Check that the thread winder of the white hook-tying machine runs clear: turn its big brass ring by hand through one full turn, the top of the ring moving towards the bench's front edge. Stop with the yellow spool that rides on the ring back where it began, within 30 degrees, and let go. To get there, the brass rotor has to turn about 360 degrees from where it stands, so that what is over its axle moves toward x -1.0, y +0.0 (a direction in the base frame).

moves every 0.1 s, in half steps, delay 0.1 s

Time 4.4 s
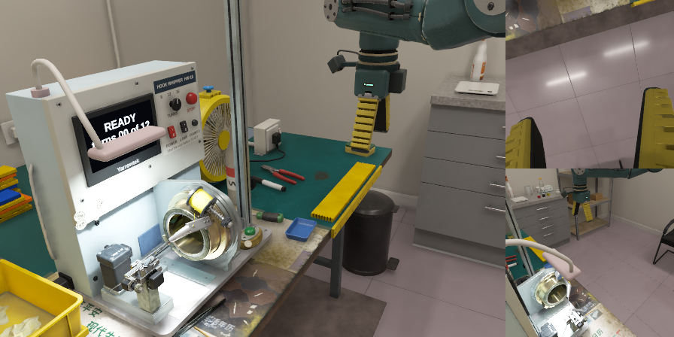C524 R551568416500600500552500585092e563504343

hold
R487492496501500504500
R466482489501498509500
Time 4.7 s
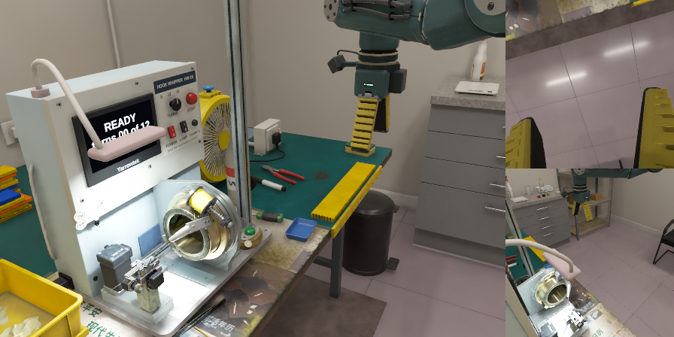C524 R550568416500600500552500585092e563504343

R445470481503498516500
R428462475504498520500
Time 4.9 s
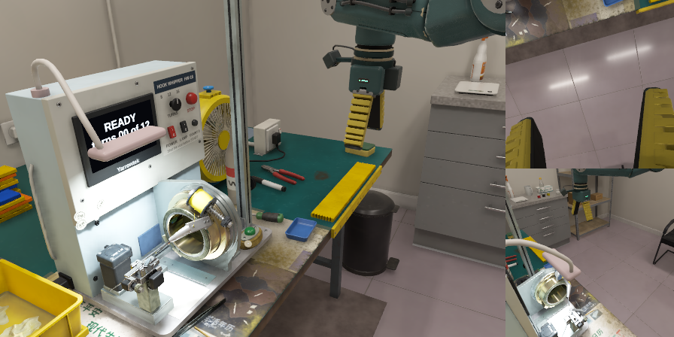C524 R546566415496600501552501586092e563504342

R419458470505498523500
R415456471505498525500
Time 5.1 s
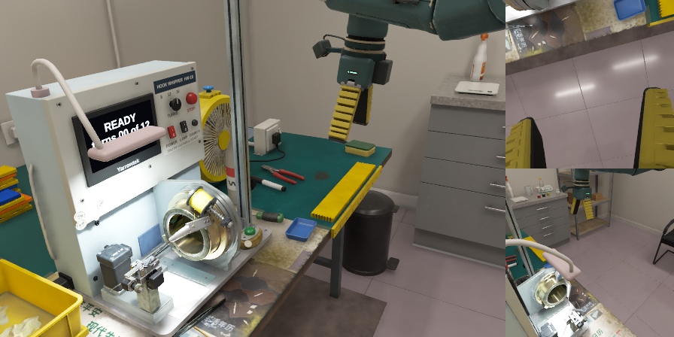C524 R537561412488599503551503586092e565503339

R415456469503496524500
R414454473505496525500
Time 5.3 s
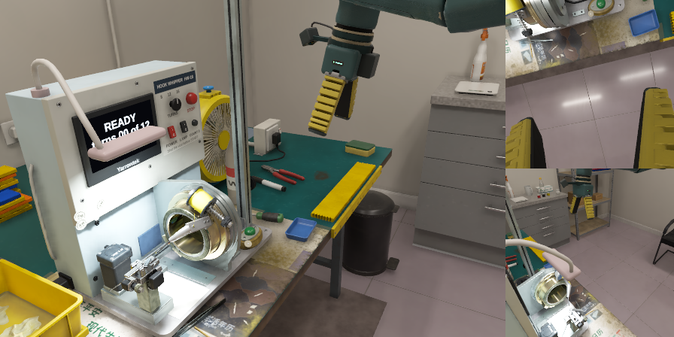C524 R528556409479598505550506587092e568502337

R417454472505498525500
R417454472504498527500
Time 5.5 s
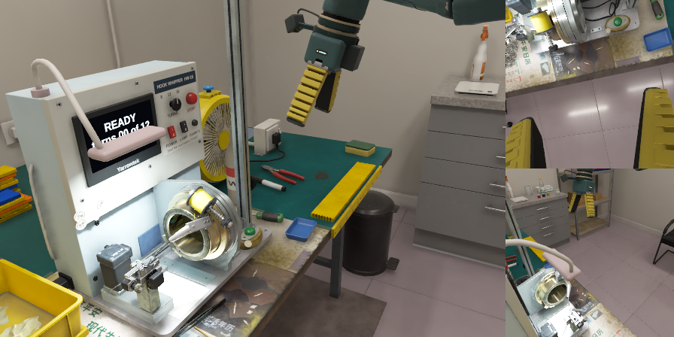C524 R519551406471596507548508587092e570501336

R419456472503496524500
R424460474504496522500
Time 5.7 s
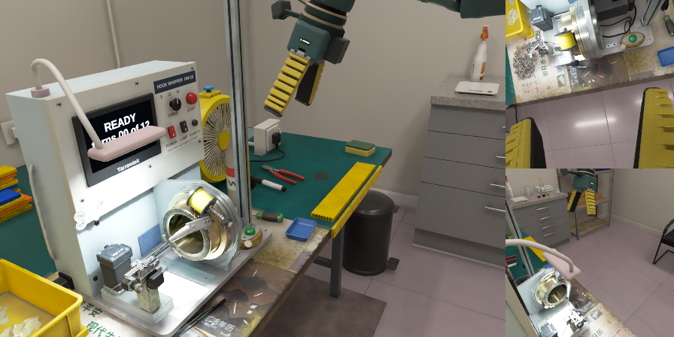C524 R510546403463592508546511588092e573500336

R434464477504498520500
R449472482501498517500
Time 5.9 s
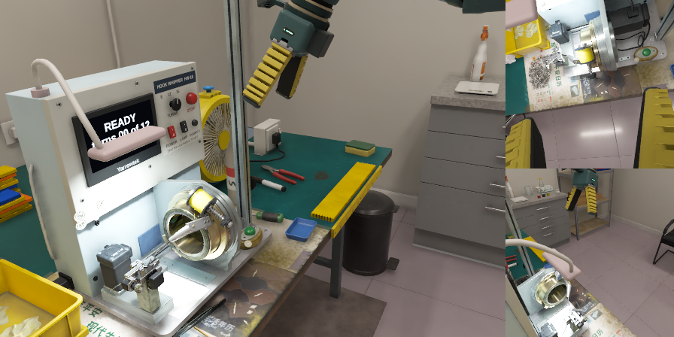C524 R502542400456589509544513589092e574500336

R468482490501498511500
R487492496
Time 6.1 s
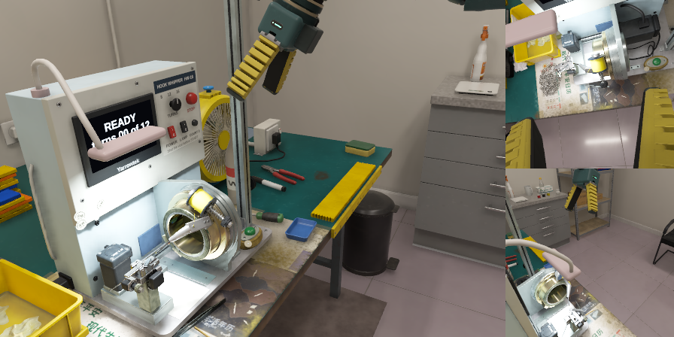C524 R497539398451587509543515589092e575500337

hold
hold
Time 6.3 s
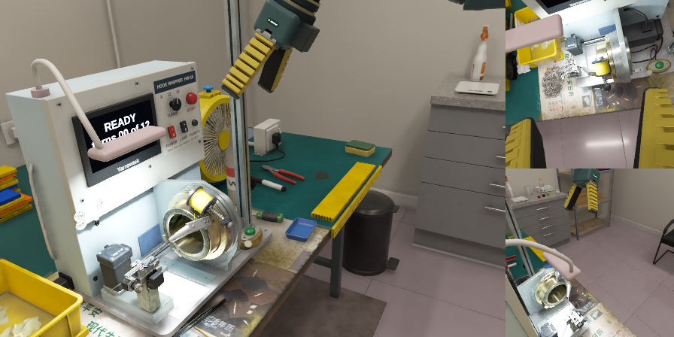C524 R496539398450586509543515589092e575500338

hold
R500504500
R500514500e500514500
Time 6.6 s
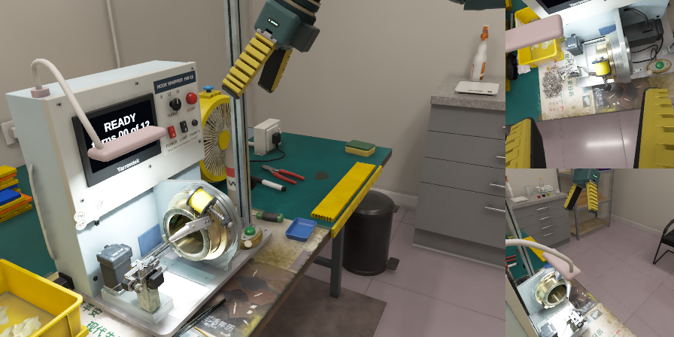C524 R496539398450586509543515589092e576500338

R500528500e500530500
R500540500e500540500
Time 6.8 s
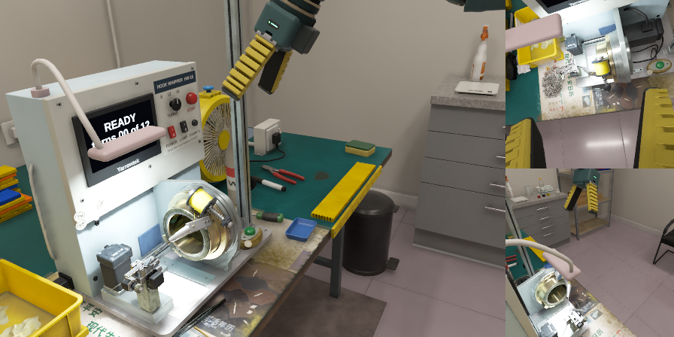C524 R496540398450586509543515589092e576501338

R500548500e501542498
R500552500e503542499
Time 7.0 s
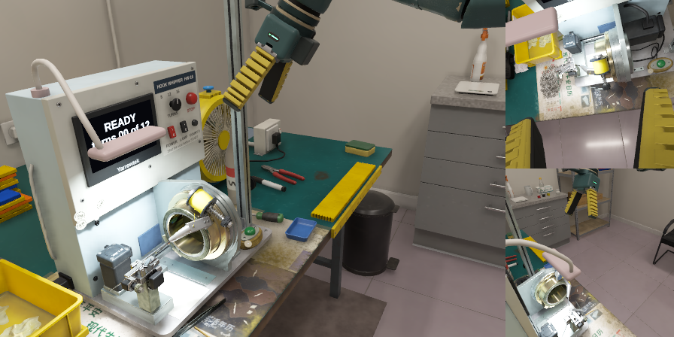C524 R496545398450586509543515589092e576505338

R500546500e501542498
R500540500e500542500
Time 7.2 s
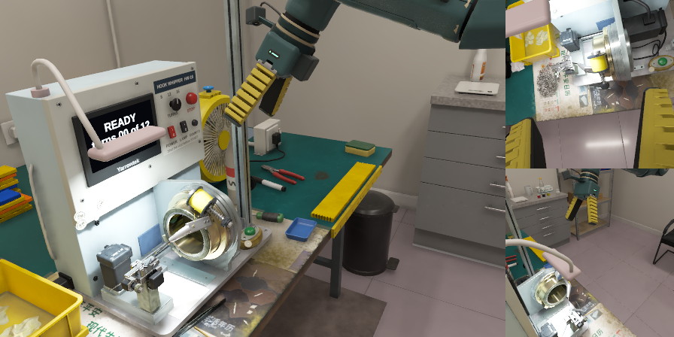C524 R496551398450586509543515589092e576510337

R500538500e500542500
R500542500e500542500
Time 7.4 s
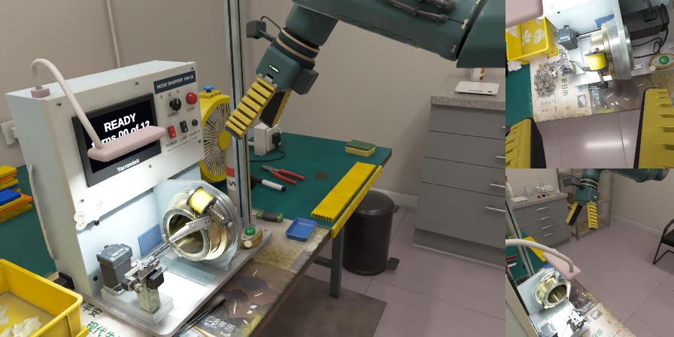C524 R496555398450586509543515589092e576514337

R500542500e500542500
R500542500e500542500
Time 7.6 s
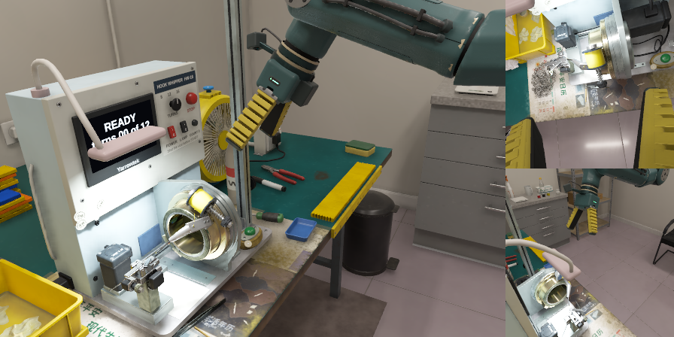C524 R496560398450586509543515589092e576519337

R500540500e500542500
R500542500e500542500
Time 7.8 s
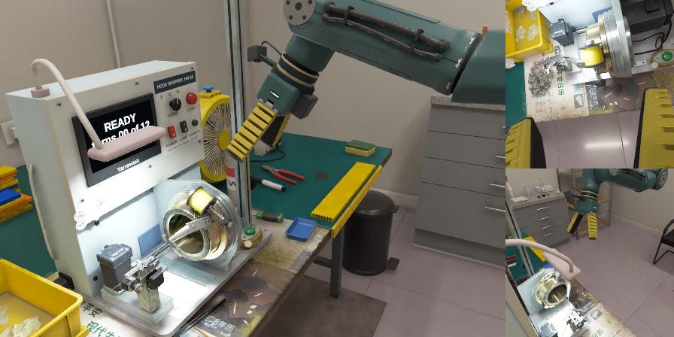C524 R496564398450586509543515589092e576524337

R500540500e500542500
R500534500e500540500
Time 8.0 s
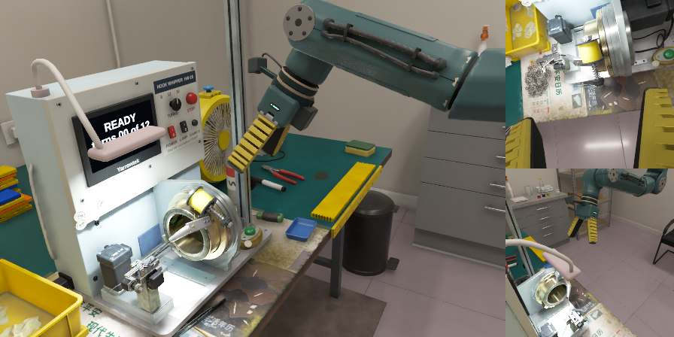C524 R496569398450586509543515589092e576528337

R500524500e497536501
R500512500e500520500
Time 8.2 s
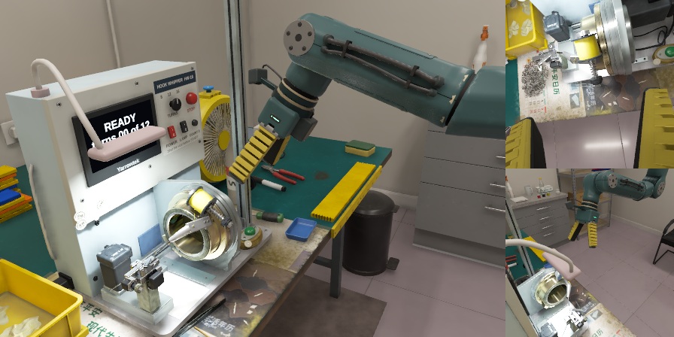C524 R496573398450586509543515589092e576533337

hold
hold
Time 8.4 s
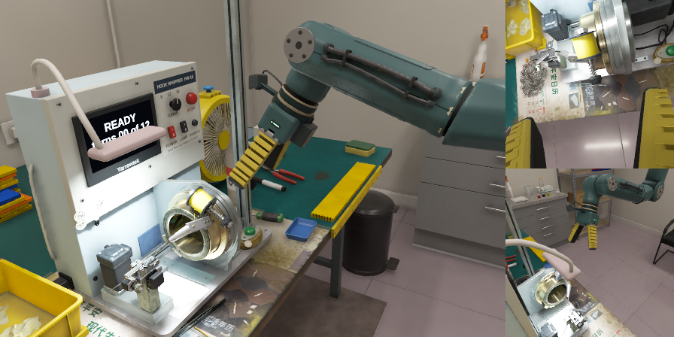C524 R496574398450586509543515589092e576536337

hold
hold
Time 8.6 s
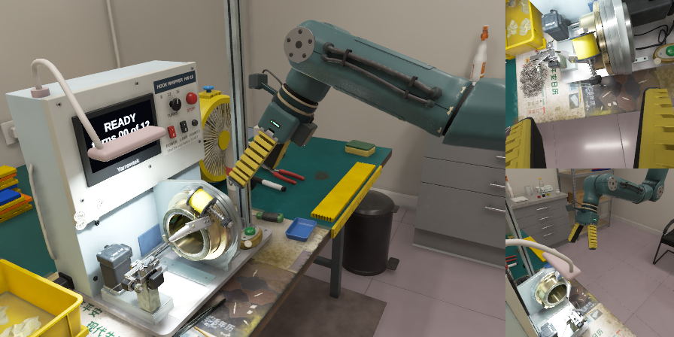C524 R496574398450586509543515589092e576535337

R482502511494500494460
R459504525485500487460
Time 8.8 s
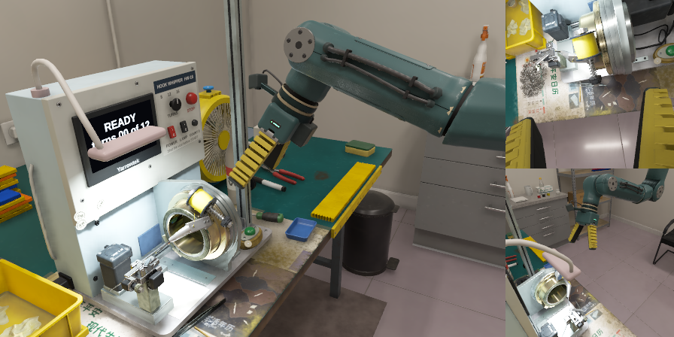C524 R496575398451587509543515589091e576535337

R435502538481498481460
R430504543478498476460
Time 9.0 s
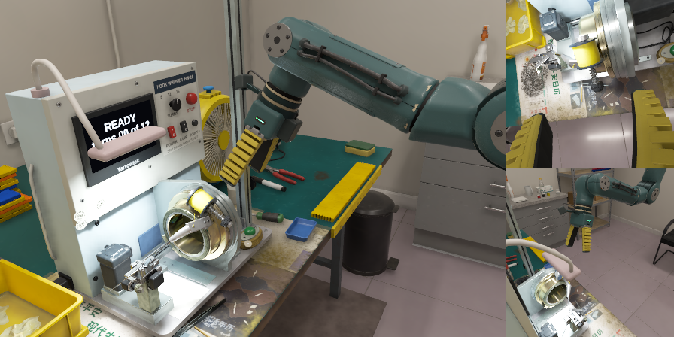C524 R490575401456590503543519588072e568537343

R423502545478498476460
R421504544478498478460
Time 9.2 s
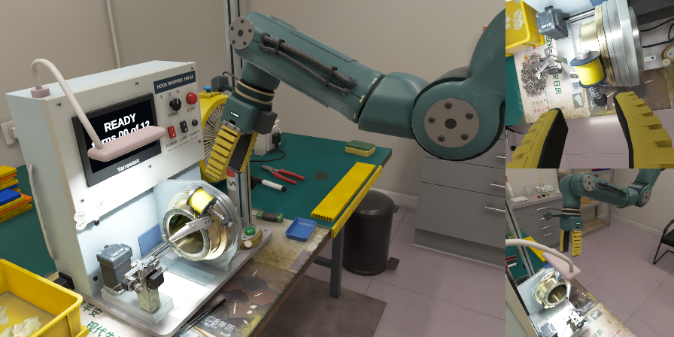C524 R482576406464593495544522587045e556537352

R421506544479498481462
R419508544480498485500
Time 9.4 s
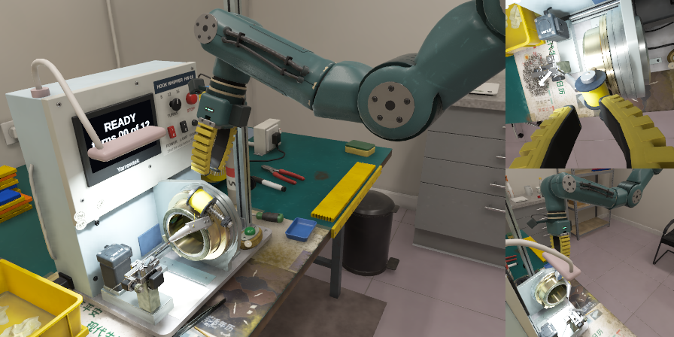C524 R474576411472595486546526585017e543534361

R420518540483500486500
R425530533488500486500
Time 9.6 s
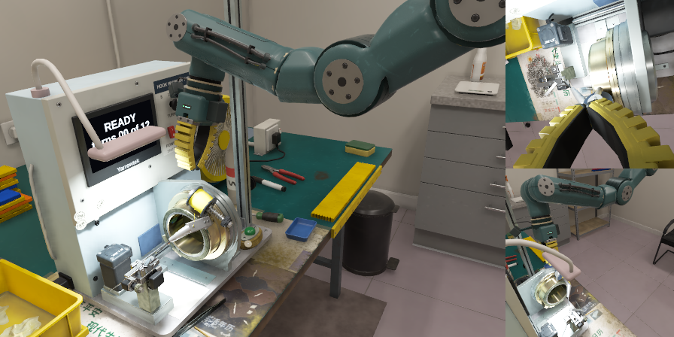C524 R465578416477595478547530583000e531529370

R438548516493500489500
R453564502497500495500
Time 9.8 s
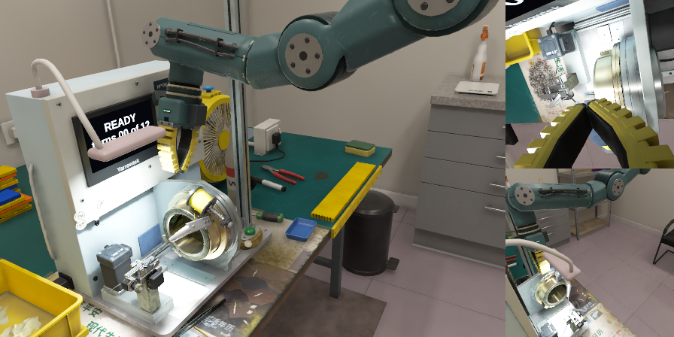C524 R457581419483595474548531582000e521522378

R472570489
R481560486
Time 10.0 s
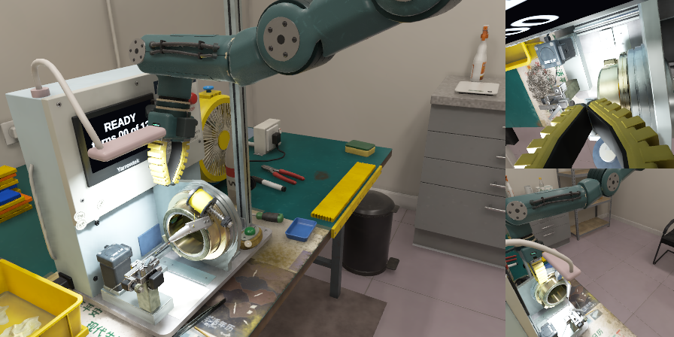C524 R453589418485595472549532581000e514517381

R496544486
R506528487
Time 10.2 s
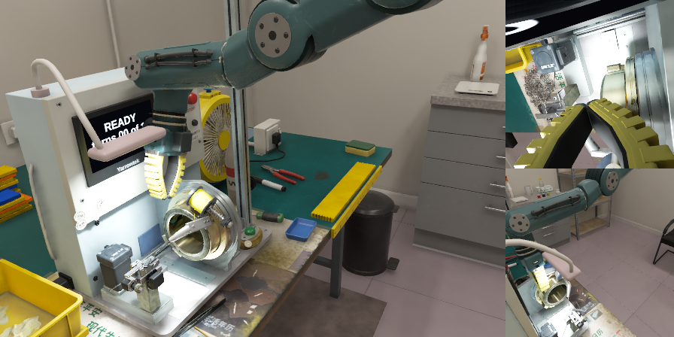C524 R452595417485595472549532581000e511516382

R510520488
R509518490
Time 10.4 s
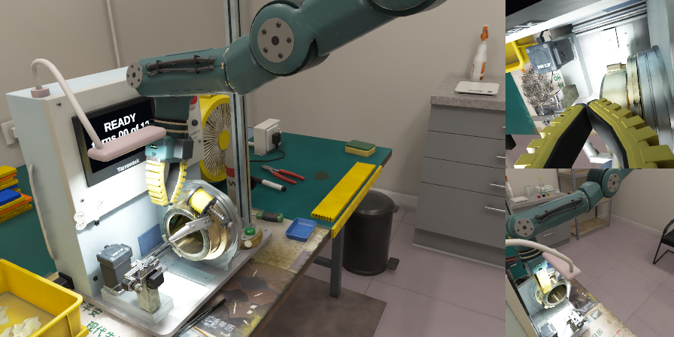C524 R453597415484595473549531581000e512518381

hold
hold
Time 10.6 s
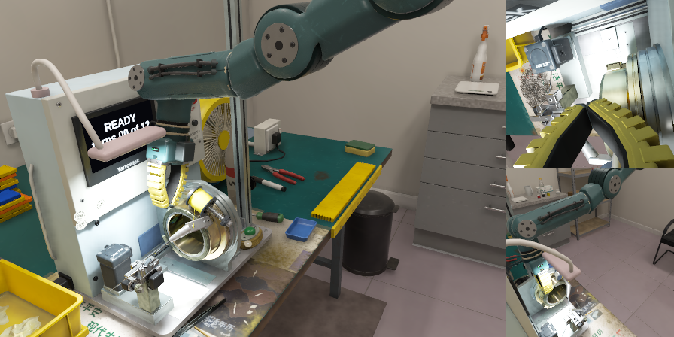C524 R453597415484595474549531582000e513519380

R511508491503500503500
R519504485507500511500
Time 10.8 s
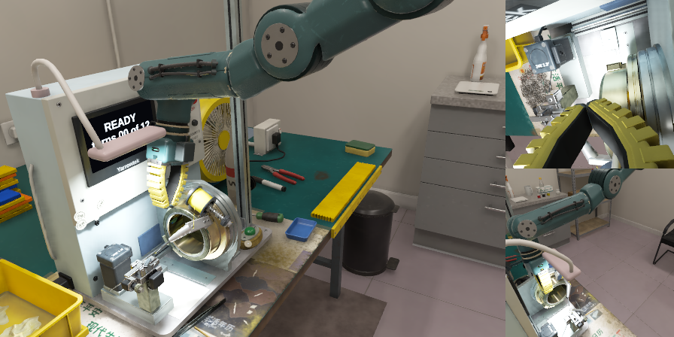C524 R453597415483595474548531582000e513519380

R529502480510500516500
R534504477512502521500
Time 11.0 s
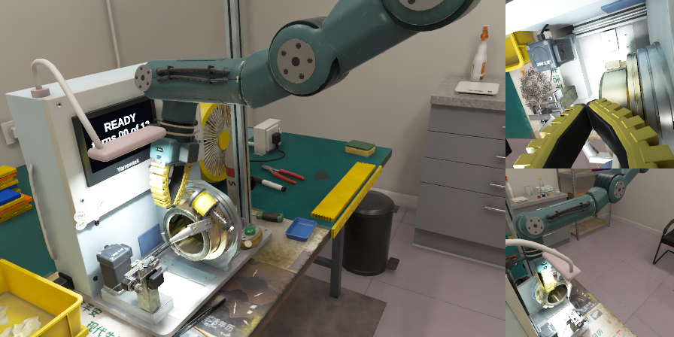C524 R454596414478595478547530583000e518524376

R537508476514502521500
R537512476514500521500
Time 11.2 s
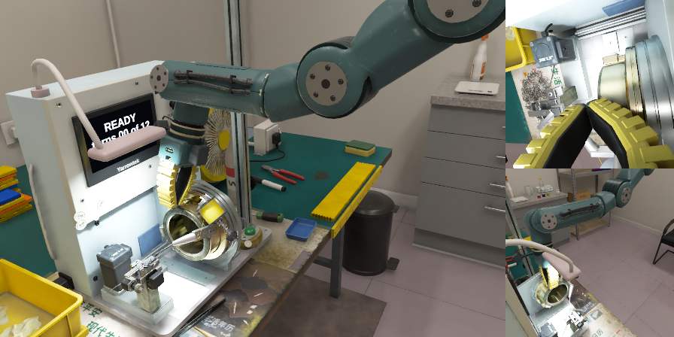C524 R458596412470594483545529585000e526529371

R534516479514500521500
R534520479514500521500
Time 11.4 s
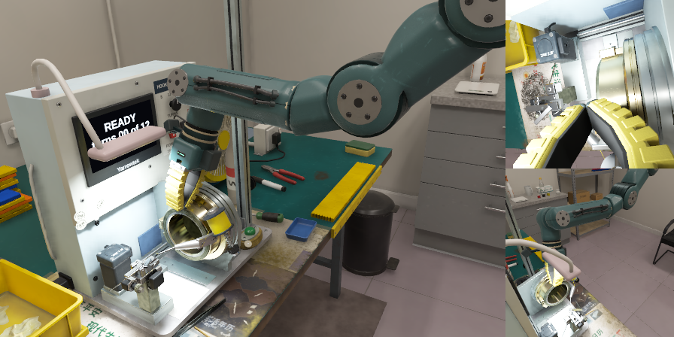C524 R461596410462592489542527586000e535534365

R534524479514502521500
R531528481516502522500
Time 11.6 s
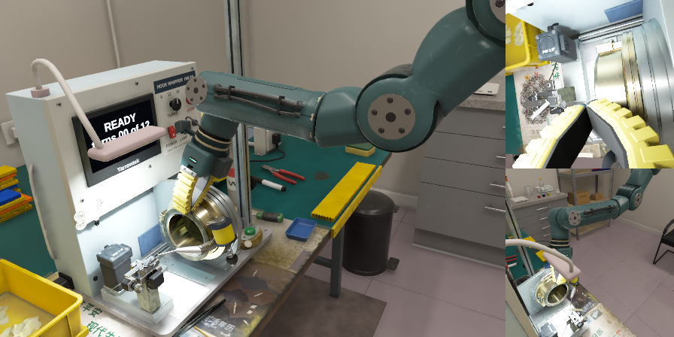C524 R464596408455589495540525588000e542537360

R526530483516502522500
R521532486516502522500
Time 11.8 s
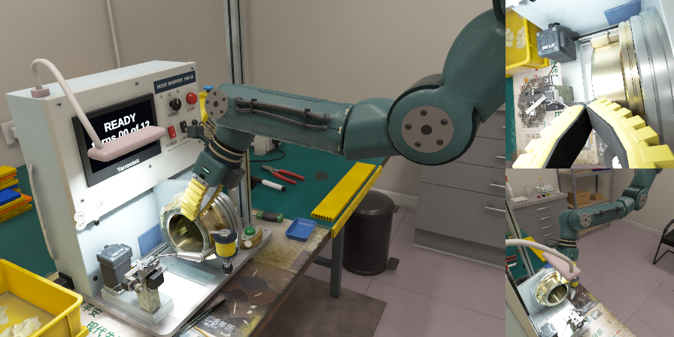C524 R468599406448585501539523589000e550539355

R516530488518502522500
R518534489517502520500
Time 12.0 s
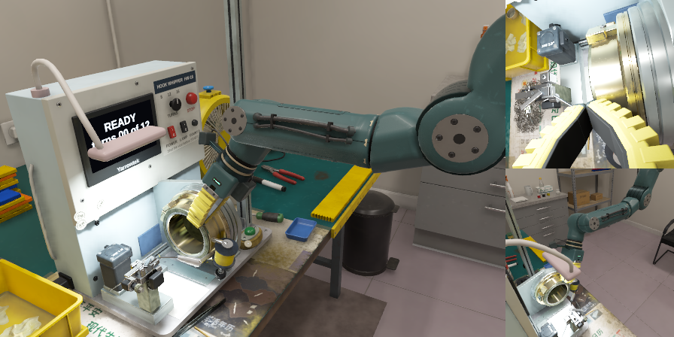C524 R470601404441580507538520590000e557540351

R519540487515502519500
R514542490514504521500
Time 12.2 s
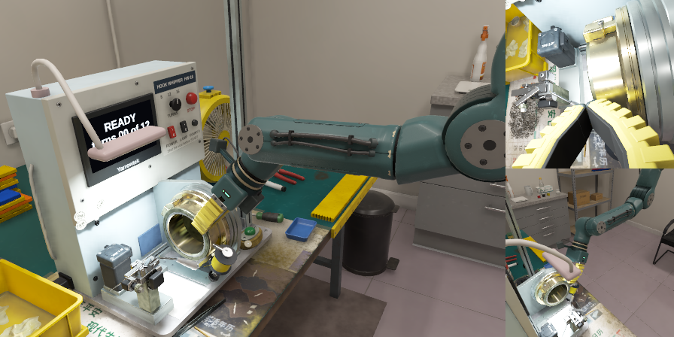C524 R472604403435575513538517591000e563541347

R506540495516502522500
R498536499516502524500
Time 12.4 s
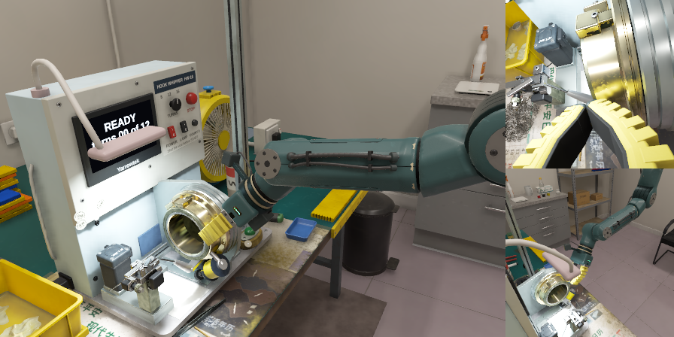C524 R475608401429568519538514591000e567541345

R491534501516502524500
R488534505516500524500
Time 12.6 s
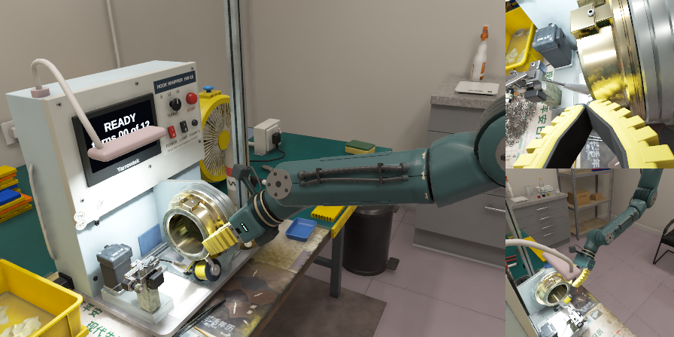C524 R475613401424561523538512592000e569542344

R486530506514500521500
R485528508511500518500
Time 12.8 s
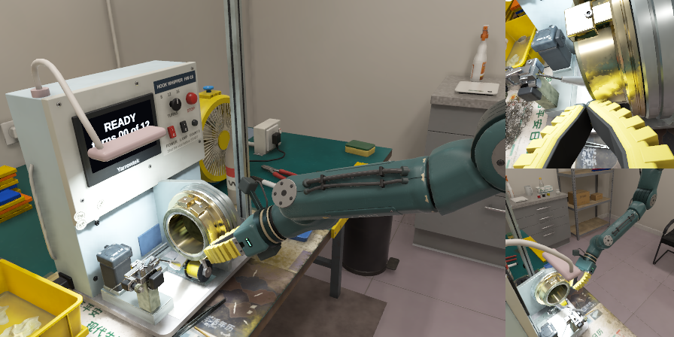C524 R475617401419553526537510592000e569543343

R482526509511500518500
R481526509511500518500
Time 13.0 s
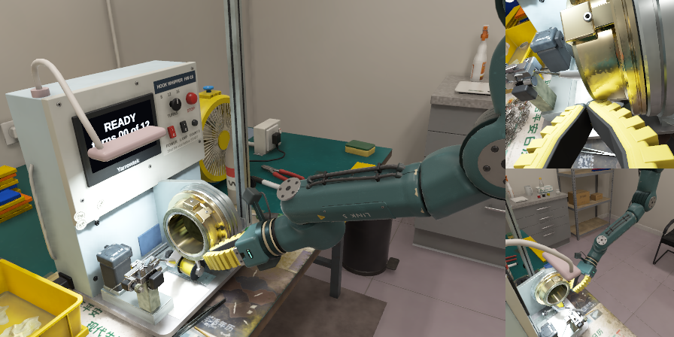C524 R474620402416546529537509593000e567545344

R478520510511500518500
R480514510510500516500
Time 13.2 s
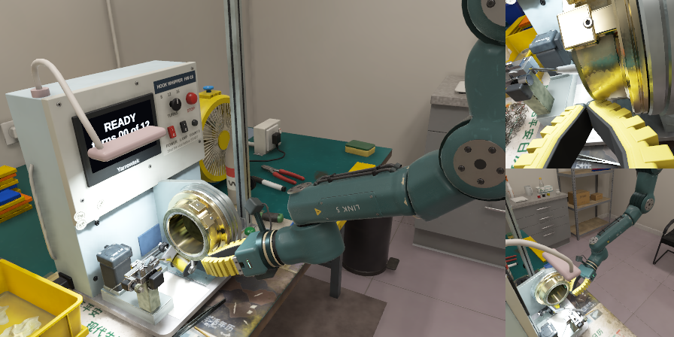C524 R473623402413539531536507593000e563546346

R484506512507500511500
hold
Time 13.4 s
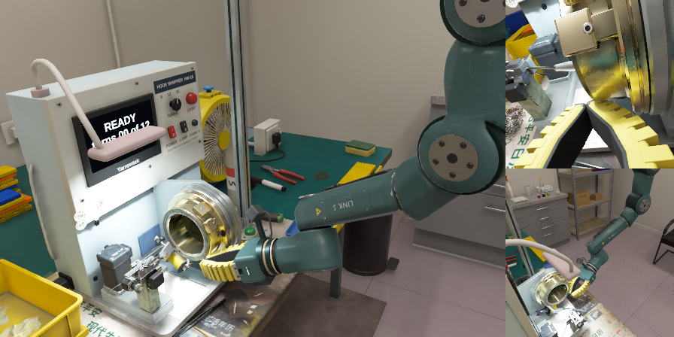C524 R472625403411533533537506593000e559546350

hold
hold
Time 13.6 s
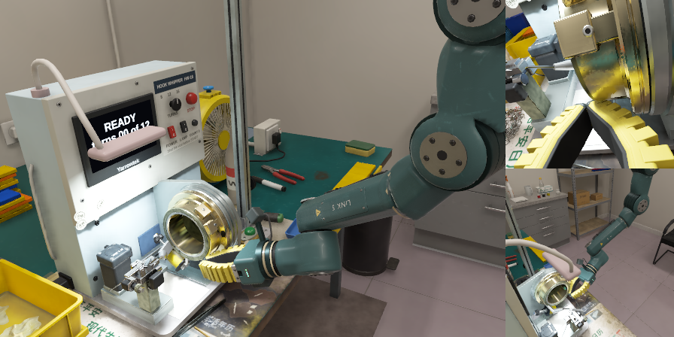C524 R471625403411532533536506593000e558546352

R497504503
R505510497499498497500
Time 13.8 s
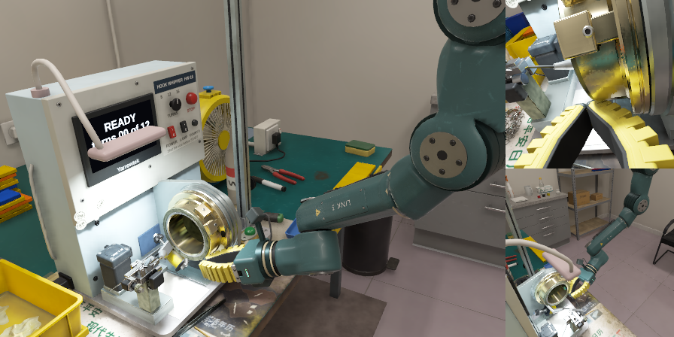C524 R471625403411532533536506593000e557546352

R521508488493498489500
R538502479486498479500
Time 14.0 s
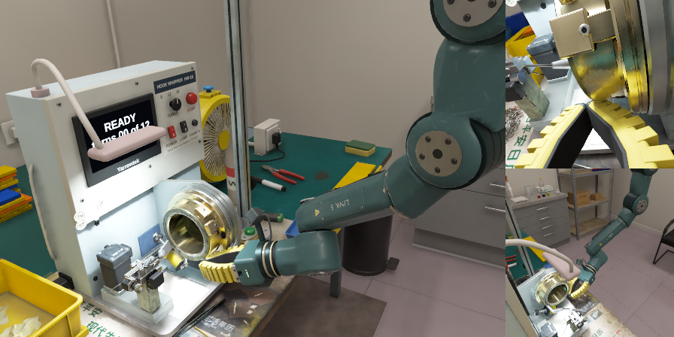C524 R472626403411534532536506593000e557546353

R539486483486500477500
R527468494490502480500
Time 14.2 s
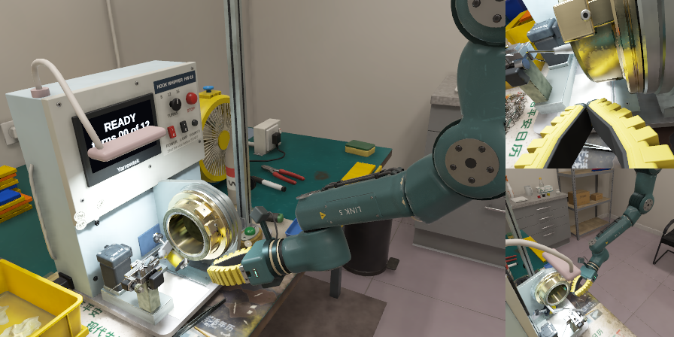C524 R477626400414543528535509593000e562546347

R521460494489500482500
R517456493489500482500
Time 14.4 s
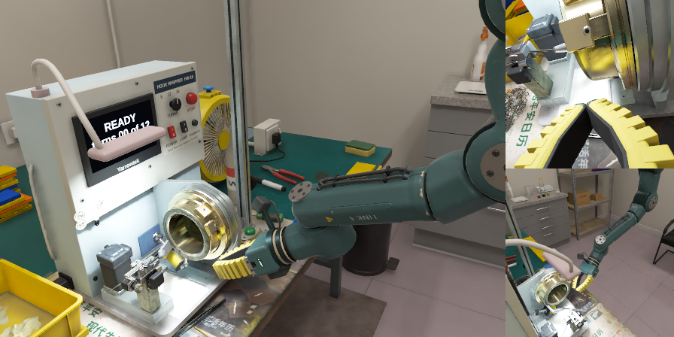C524 R480622399418550526536510593000e568546342

R512444495486500479500
R503430499483500474500
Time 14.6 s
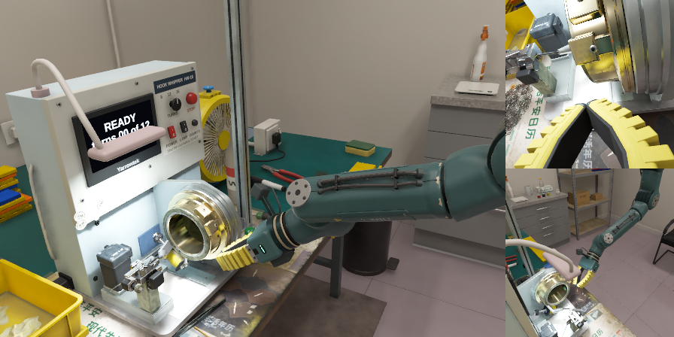C524 R481617398422558523536512593000e573544340

R491424510480498471500
R483428515478498470500
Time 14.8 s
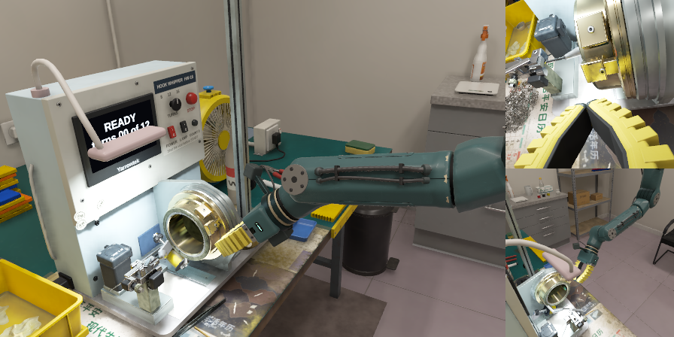C524 R481609399428567519537514592000e575543340

R470434522478496470500
R461442525476496471500
